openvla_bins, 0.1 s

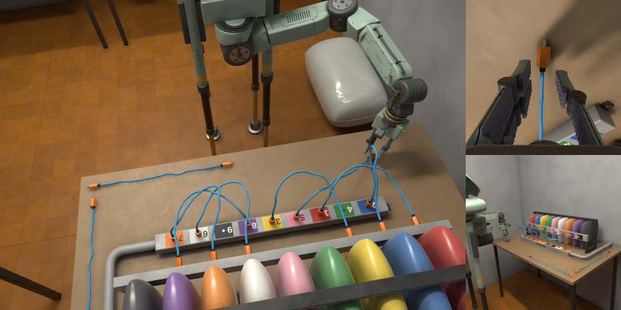R 469 -18 1181, -9 65 76, 71 57 -41, 30. Base. Camera 1078, -5 -53 -85

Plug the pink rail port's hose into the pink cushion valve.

129 132 134 127 130 132 63 128 128 128
